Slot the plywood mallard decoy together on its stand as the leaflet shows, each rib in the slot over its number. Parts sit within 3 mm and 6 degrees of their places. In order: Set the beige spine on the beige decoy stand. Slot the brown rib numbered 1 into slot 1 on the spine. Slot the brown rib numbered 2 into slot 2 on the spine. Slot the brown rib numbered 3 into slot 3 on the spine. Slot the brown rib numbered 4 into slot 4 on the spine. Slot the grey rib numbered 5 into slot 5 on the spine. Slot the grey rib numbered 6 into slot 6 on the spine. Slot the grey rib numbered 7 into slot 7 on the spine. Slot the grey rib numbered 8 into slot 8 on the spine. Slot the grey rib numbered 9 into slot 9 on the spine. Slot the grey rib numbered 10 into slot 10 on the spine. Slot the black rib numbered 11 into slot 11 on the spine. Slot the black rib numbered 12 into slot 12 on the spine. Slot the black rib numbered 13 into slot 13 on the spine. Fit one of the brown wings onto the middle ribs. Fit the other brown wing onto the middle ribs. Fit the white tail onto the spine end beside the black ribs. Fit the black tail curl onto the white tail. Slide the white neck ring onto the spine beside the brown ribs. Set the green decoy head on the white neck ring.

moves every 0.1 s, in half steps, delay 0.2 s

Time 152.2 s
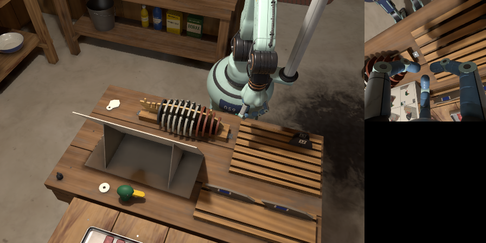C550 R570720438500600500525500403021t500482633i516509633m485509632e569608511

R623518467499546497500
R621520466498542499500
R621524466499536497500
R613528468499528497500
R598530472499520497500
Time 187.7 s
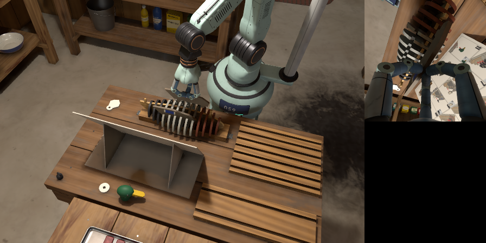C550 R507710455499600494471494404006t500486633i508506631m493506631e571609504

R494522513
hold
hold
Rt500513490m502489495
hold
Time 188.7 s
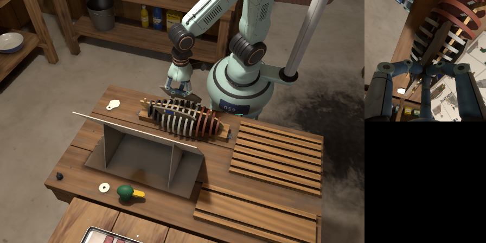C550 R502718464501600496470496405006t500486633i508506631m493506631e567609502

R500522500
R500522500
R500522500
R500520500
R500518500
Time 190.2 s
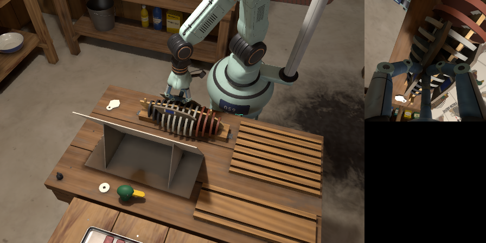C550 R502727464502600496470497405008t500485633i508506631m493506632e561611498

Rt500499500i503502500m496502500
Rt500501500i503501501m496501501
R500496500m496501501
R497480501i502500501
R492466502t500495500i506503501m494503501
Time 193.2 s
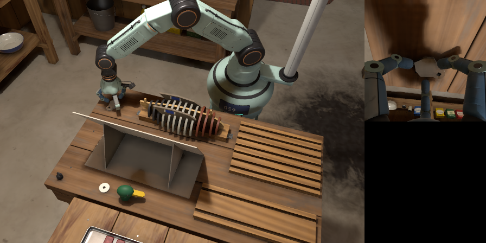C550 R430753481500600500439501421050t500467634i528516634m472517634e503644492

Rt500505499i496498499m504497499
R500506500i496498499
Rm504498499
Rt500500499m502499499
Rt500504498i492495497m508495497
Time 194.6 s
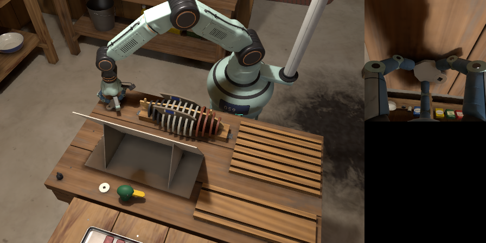C550 R430753481500600500440500420044t500470633i526515632m474515632e503644492

R522454488500440500500
R522458488501436498500
R522462488501436498500
R524466489500436500500
R525468490500436500500
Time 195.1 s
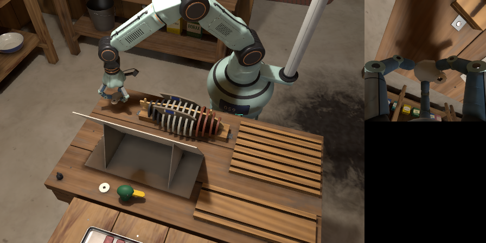C550 R435740479500600500485500401044t500470633i526515632m474515632e511636492

R526470488501438498500
R527472487501438498500
R529476485500438500500
R533476485500438500500
R536478485501438498500
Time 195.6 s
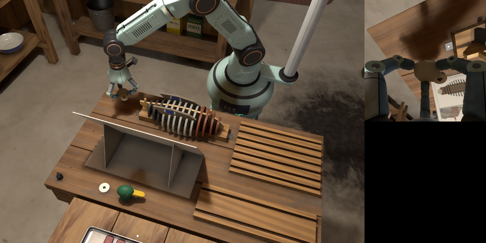C550 R442731476500600500544500410044t500470633i526515632m474515632e519630492

R539480484501438498500
R543484480501438498500
R549490479500442500500
R539502484500458500500
R523512491500474500500
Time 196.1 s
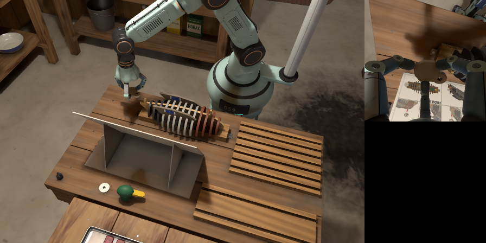C550 R453725471500600500587500450044t500470633i526515632m474515632e528624491

R508512495
hold
R500500500
hold
hold
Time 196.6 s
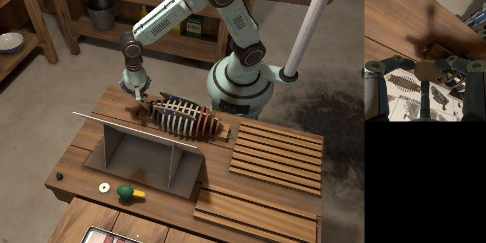C550 R458727469500600500595500470044t500470633i526515632m474515632e531622491

R500504500499498502500
R500508500496496502500
R500508500
R499508502
R500512500
R500514500
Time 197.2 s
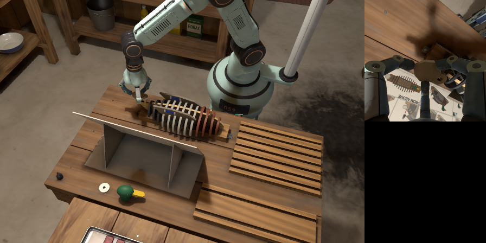C550 R458728469499600498596501472044t500470633i526515632m474515632e531622491

R500516500
R500518500
R500520500
R500518500
R500510500
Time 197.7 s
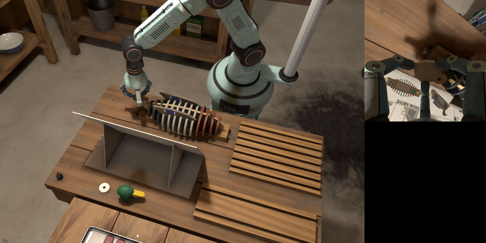C550 R458733469499600498596501472044t500470633i526515632m474515632e530623490

R500504500
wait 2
Rt500507497i491494496m509495496
Rt500502499i497498499m503498499
Rt500499500i501500500m499500500
Rt500497500i502502501m498501501
R500500500t500495503i504502504m496502504
Rt500493506i506504508m494504507
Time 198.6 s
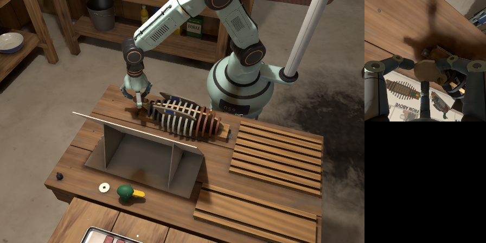C550 R458734469499600498596501471046t500469633i527515632m473515633e529624490

Rt500496505i505503506
Ri502501503m498502503
Rt500499501
Rt500501500i499500499m501500499
R500496500
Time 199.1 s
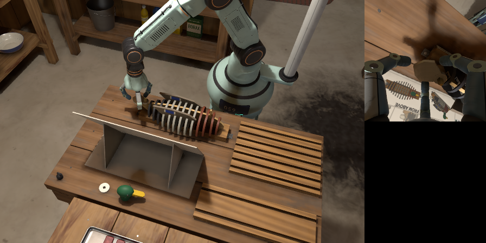C550 R458734469499600498596501471060t500463639i533519639m467519639e529624490

R500476500t500501500
R500454500t500499500
R500428500
R500414500
R500424500
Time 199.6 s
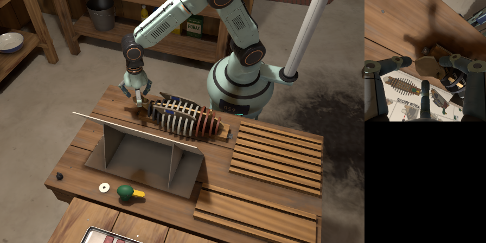C550 R458729469499600498596501471058t500463639i532519639m468519639e531622491

R500448500
R500472500
hold
hold
hold
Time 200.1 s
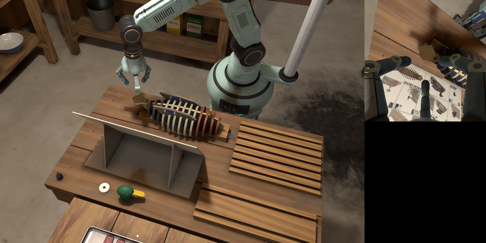C550 R458713469499600498596501471059t500463639i532519639m468519639e537619493

R498496499
R498484499e498484499
R498468499e498464499
R499454497e500452500
R500446496e502450501
R499446497e501450503
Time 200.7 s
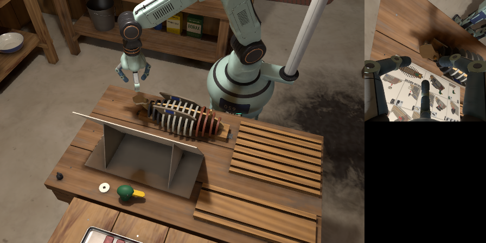C550 R458708469499600498596501472059t500463639i532519639m468519639e537615493

R498454499e499450502
R498460499500500500500e496450502
R501464498e496450502
R502468501e494452501
R501476503e492454502
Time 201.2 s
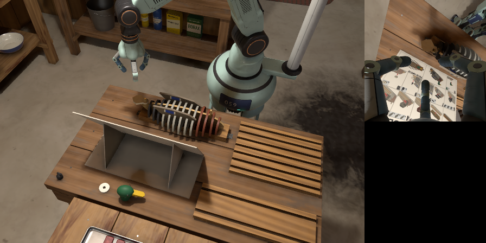C550 R458695468499600498596501472059t500463639i532519639m468519639e537602494

R501490506e492470502
R501500503503500499500
hold
hold
hold
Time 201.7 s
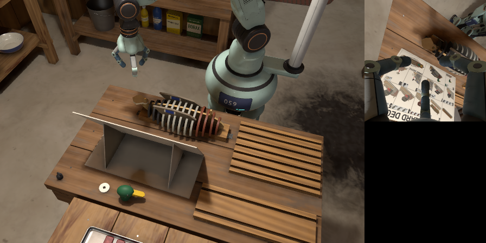C550 R458690468499600499596501472059t500463639i532519639m468519639e535592494

hold
B500498500
R500500500 B501494500
B501490499
B501485499
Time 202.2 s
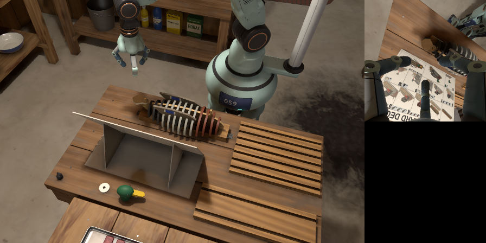C550 R458690469499600499596501472059t500463639i532519639m468519639e535593494

B501481500
B501477500
B501474500
B502471500
B502468499
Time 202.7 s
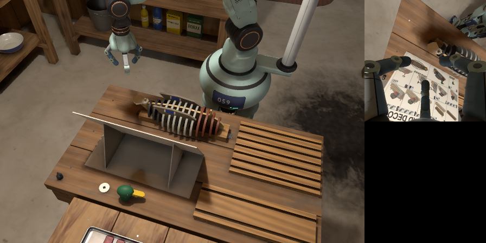C550 R450690471499600499596501471059t500463639i532519639m468519639e526593496

B502466499
B502465500
B503463500
B503463499
B502463499
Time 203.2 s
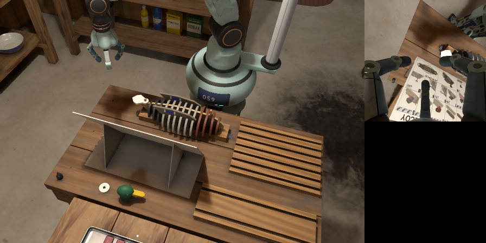C550 R432690475499600499596501471059t500463639i532519639m468519639e509593500

B502463500
B502464500
B502466499
B502468499
B502471500
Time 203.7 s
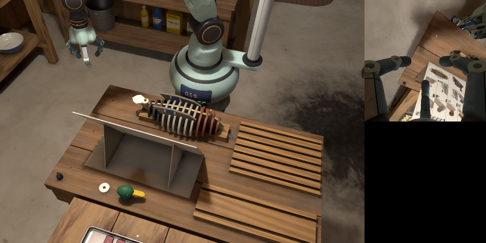C550 R413690480499600499596501471059t500463639i532519639m468519639e489593505

B502474500
B501478500
B501482500
B501485500
B501490499
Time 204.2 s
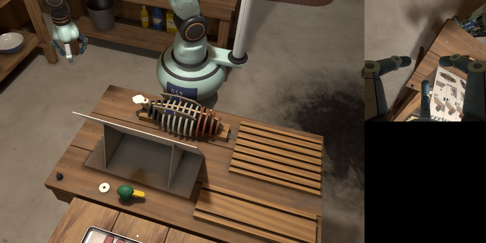C550 R397690484499600499596501471059t500463639i532519639m468519639e474593508

B500495499
hold
hold
hold
hold
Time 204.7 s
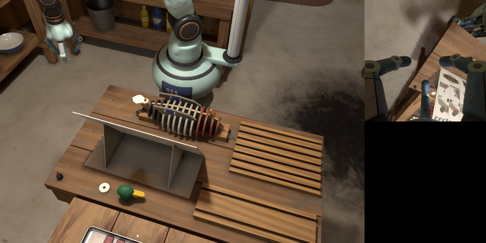C550 R393690485499600499596501471059t500463639i532519639m468519639e470593510

hold
hold
hold
R501488498t500504497i496497494m504497494
R499478494t500505494
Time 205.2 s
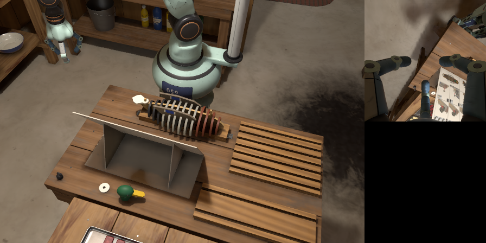C550 R393690485499600499596501471059t500463639i532519639m468519639e470593510

R496484476i496497495m504497495
R495500452t500502497i496498499m504498499
R492522426500502500500i496498500m504498500
R491538406500504500500t500501500
R492548398500512500500t500503500
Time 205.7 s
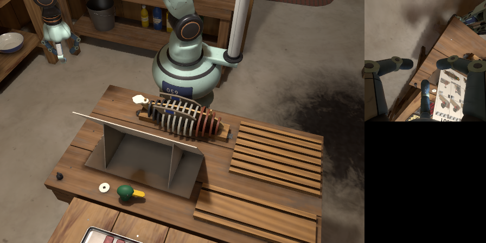C550 R392688478499600499596501471046t500468633i526515633m474515633e470593508

R494554394498522499500t500504500
R494556394497530501500
R495558397497536501500t500502500
R496560398497540501500
R497560396498542499500t500501500
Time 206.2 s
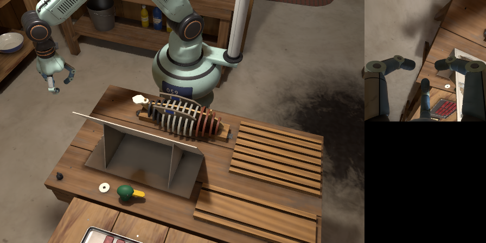C550 R391702450499600500588501453040t500472633i524514633m476514633e460603494

R498560399498542499500
R499564397497544501500
R501564398497544501500
R502564400500542500500
R504566401500540500500
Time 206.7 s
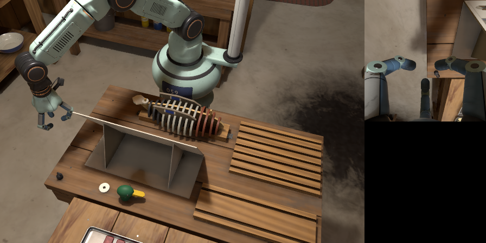C550 R391718422500600500563500423040t500473633i524514633m476514633e451619477

R506566402497538501500
R508562410497532501500
R508560420497524501500
R507550445497516501500
R503538469497510501500
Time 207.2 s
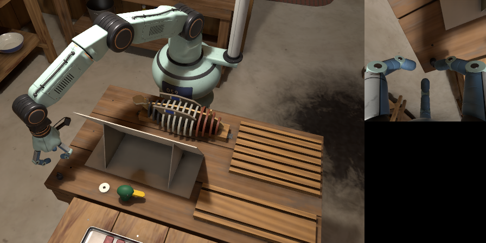C550 R393735397501600501534501406040t500473633i524514633m476514633e447646460

R500518486
R499506497
hold
hold
R496516495500498500500
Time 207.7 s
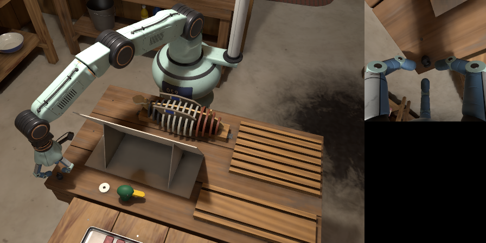C550 R393742390500600500528500404040t500473633i524514633m476514633e447659455

R494532491500496500500
R497546493
R499546497
R500540500
R500528500t500505500i495497500m505497500
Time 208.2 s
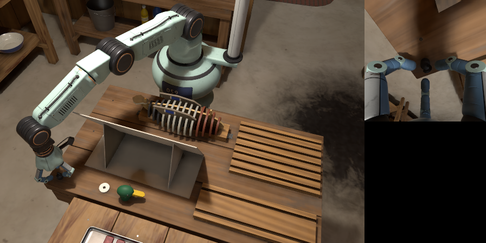C550 R393749389500600500530500405040t500473633i524514633m476514633e446665455

R498516499
Ri495497500
Rt500503500i495497500m505497500
Rt500503500i495497500m505497500
Rt500503500i495497500m505497500
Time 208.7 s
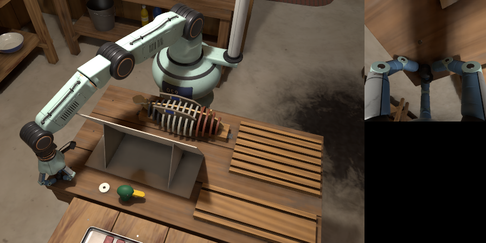C550 R393754389500600500530500405029t500477633i519511633m481511633e446670454

Rt500504500i495497500m505497500
Rt500504500i495497500m505497500
Rt500500499i498499498m502499498
Rt500502497i496498496m504498496
Rt500504496i493496494m507496494
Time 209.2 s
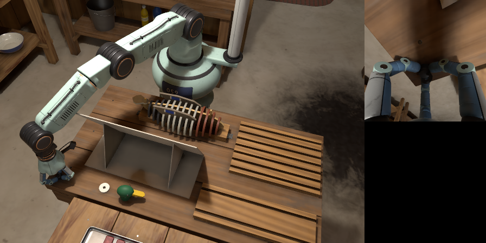C550 R393754389500600500530500405018t500481634i514508634m486508634e446670454

Rt500505497
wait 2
Rt500504498
hold
R499498502
R499484502500502500500
R497468505500504500500
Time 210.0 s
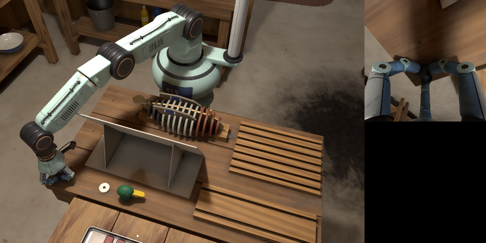C550 R393755389500600500530500405017t500481632i513507632m486508632e446670454

R488456526500514500500
R479454551500526500500
R473454580500540500500
R472456603500554500500
R481462611500562500500
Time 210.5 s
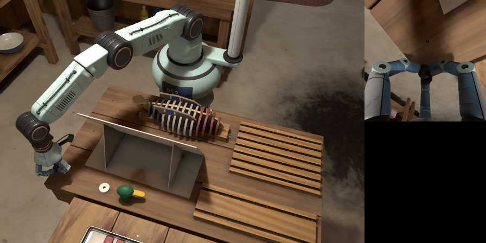C550 R390746395500600500519500402017t500481632i513507632m486508632e445658457

R492466609501564498500
R504472602501564498500
R511476597503566499500
R522478592503566499500
R528480582501562498500
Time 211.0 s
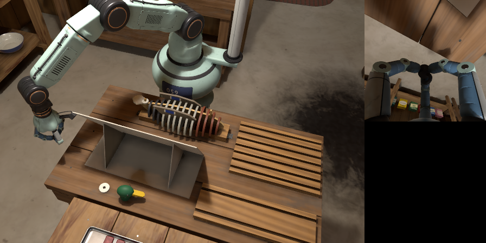C550 R386737423500600499464499407017t500481632i513507632m486508632e444631472

R518486550501538498500
R505496518
R500502500
hold
hold
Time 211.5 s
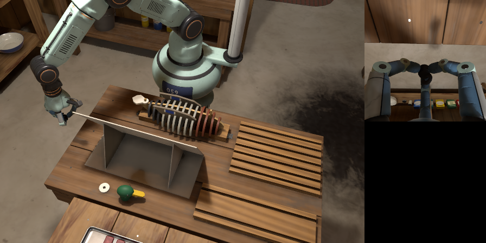C550 R391732440500600500428500430017t500481632i513507632m486508632e448619481

hold
R501500498
hold
hold
R502500501
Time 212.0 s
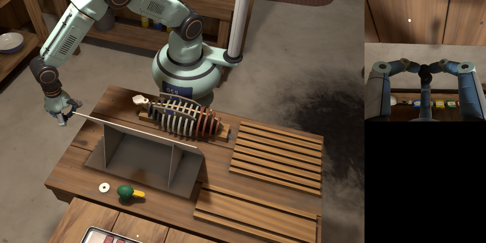C550 R391732440500600500429500430017t500481632i513507632m486508632e448619481

hold
hold
R520492532500528500500
R541484562500556500500
R552480571500566500500
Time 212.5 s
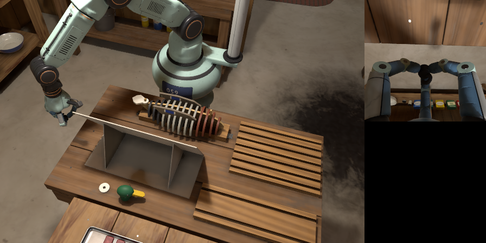C550 R391732440500600500427500432017t500481632i513507632m486508632e448619481

R560482566500568500500
R565484558500568500500
R569484551500566500500
R577484547501566498500
R583486541499566497500
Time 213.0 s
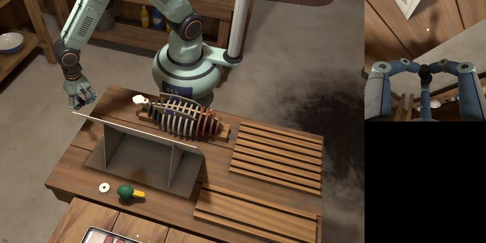C550 R407728458499600500401499487017t500481632i513507632m486508632e458605490

R587488534499566497500
R592488528501566498500
R599488520501566498500
R607490514500566500500
R613494505500566500500
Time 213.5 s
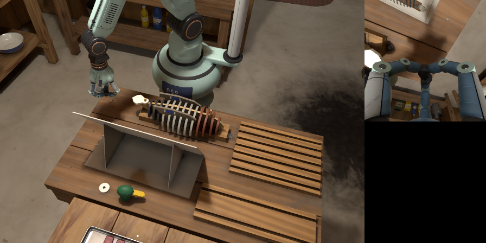C550 R430724468499600500412500548017t500481632i513507632m486508632e473594498

R615498498499562497500
R611504490499552497500
R600508485499544497500
R566516485499530497500m506495496
R535520489499516497500
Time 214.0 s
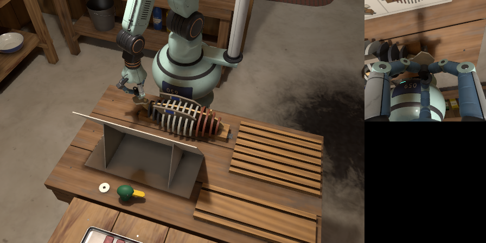C550 R461724468499600500451499587017t500481632i513507632m486508632e490588504

R513514494
hold
hold
hold
R493504503498498499500
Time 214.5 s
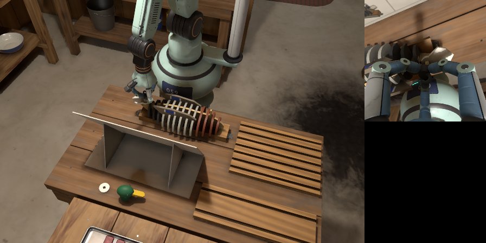C550 R468726467500600500460500592017t500481632i513507632m486507632e492588502

R488506507497496498500
R492508505
R497508501
R500512500
R500514500
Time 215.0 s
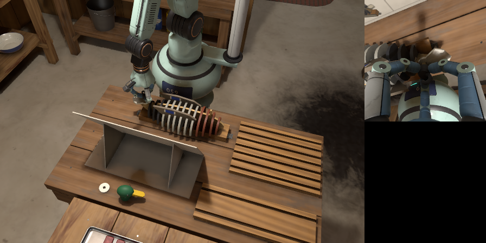C550 R466728467501600499459502591017t500481632i513507632m486507632e490589501

R500516500
R500518500
hold
R500504500
hold
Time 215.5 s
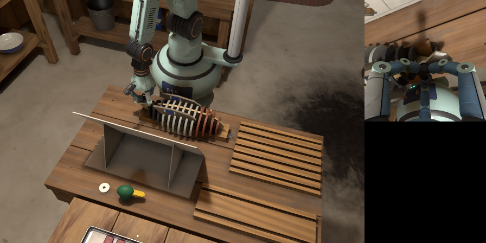C550 R466732467501600499459501591017t500481632i513507632m486507632e488590498

hold
Rt500503498i496497497m505497497
Rt500501499i498499499m502499499
Rt500499500i501501500m499500500
Rt500497500i503502500m497502500
Rt500495500i504503500m496503500
Rt500492501i509505500m491505500
Rt500495500i507504500m493504500
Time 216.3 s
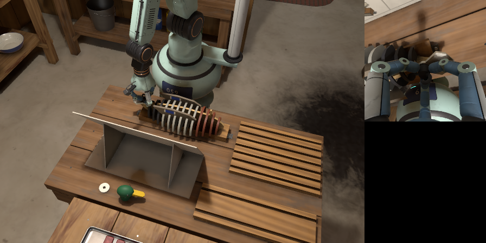C550 R466732467501600499459502591021t500479632i515508632m485508632e488590497

Rt500498500m496503500
hold
Ri501501501
R500496500
R500478500
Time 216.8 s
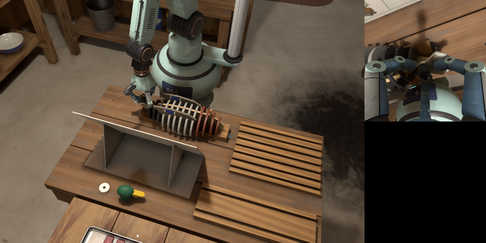C550 R466732467501600499459502591037t500473632i523513632m477513632e487590497

R500460500
R499452497
R496452491t500495501i504502500m495502501
R489444472
R482434453501502498500
